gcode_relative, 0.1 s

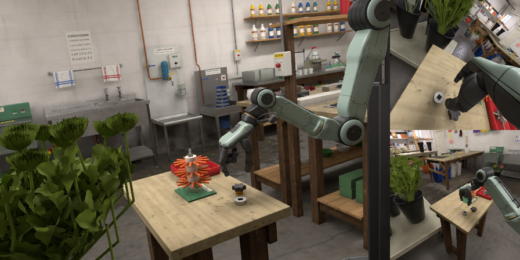R 586 -155 125, 0 0 -100, 95 -30 0, 35, tips 20 19 149, 20 93 150, 8 52 90, -13 48 79. Camera 1179 721 508, -45 -87 -21, -87 48 -12

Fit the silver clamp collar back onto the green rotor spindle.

G91 G1 X-0.3 Y0.2 Z-21.5 A0.0 B0.0 C0.0 S34.9
